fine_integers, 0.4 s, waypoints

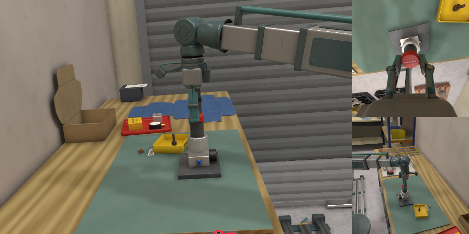R 579 -290 169, 0 0 -100, -16 -99 0, 43. Camera 557 742 447, 7 -96 -26, -100 -5 -8
57877,-29050,16857,-31304,2503,-40,4283

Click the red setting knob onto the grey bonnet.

57869,-29042,15944,-31303,2502,-40,3268
